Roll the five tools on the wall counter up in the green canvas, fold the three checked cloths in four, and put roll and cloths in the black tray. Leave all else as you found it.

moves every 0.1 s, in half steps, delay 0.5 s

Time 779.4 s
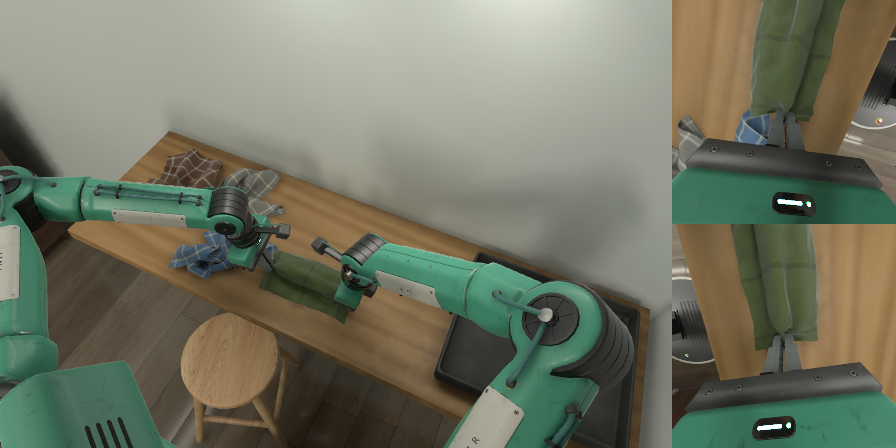C554 R504724371484597518538489592005e562618301 L462725390523597502466510407004e357657381

R506484506496500501500 L504484505498500501500e510488503
R506484504 L504484505498500501500
R504486505499500503500 L503486503496500501500
R504484505498498501500 L503484503
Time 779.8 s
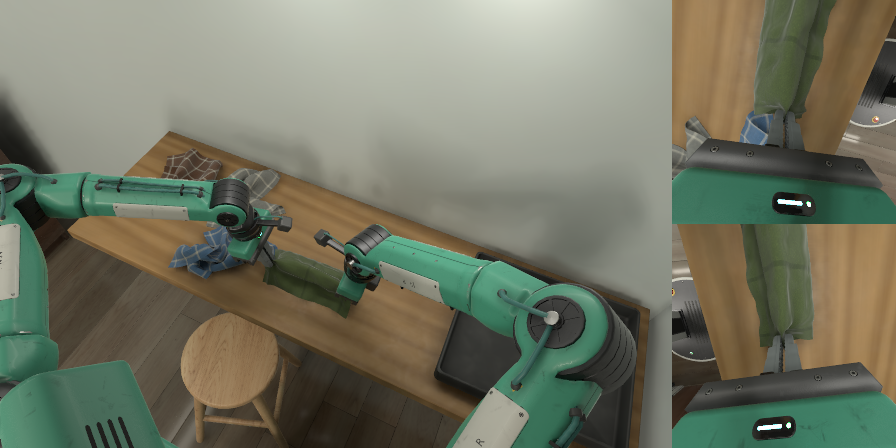C554 R505721372483597516538492592005e563619301 L462722391522597500465508407004e358656382

R506486504 L503484503499500503500
R503486503498500501500 L503486503
R503488501 L503488501498502501500
R502492499 L503492501
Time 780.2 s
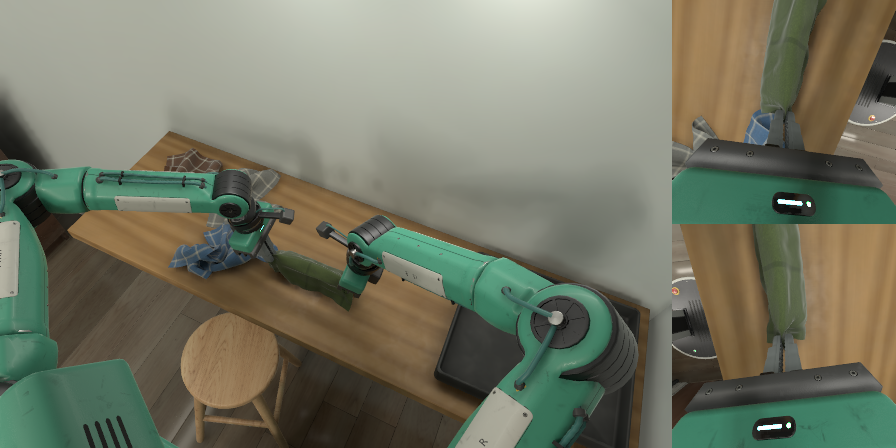C554 R505718374483598513538494592005e564619301 L463719393522598498465506407004e359654382

hold
hold
hold
hold
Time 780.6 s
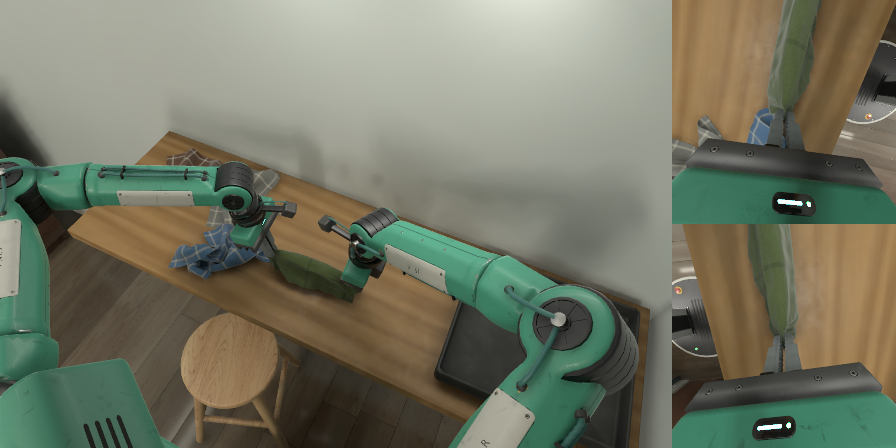C554 R506716375482598512537496593005e564619301 L464717394521598496465504407004e360653382

hold
hold
hold
R502492499 L501492497
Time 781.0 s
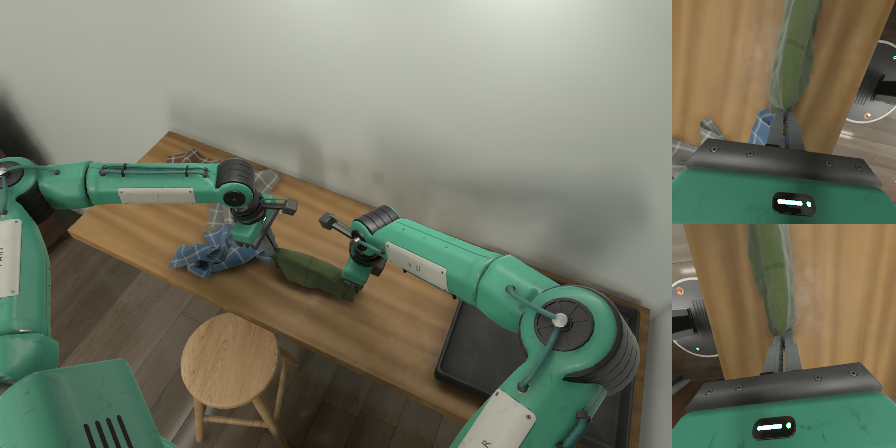C554 R506715376482598512537496593005e565619301 L464716394521598495464503407004e361653382

R504486501 L504486499
R508482499 L508482499
R512480498 L513480500
R517482500 L515480501
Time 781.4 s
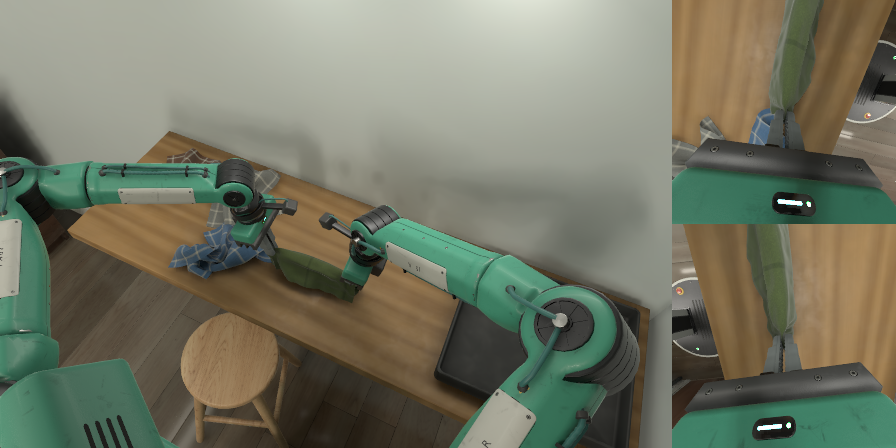C554 R506715376482598512537496593005e565619301 L464716394521598495464503407004e361653382

R520486502 L520484502
R524492502 L524490502502500499500
R530494502 L529494503
R537496504502500499500 L537494502
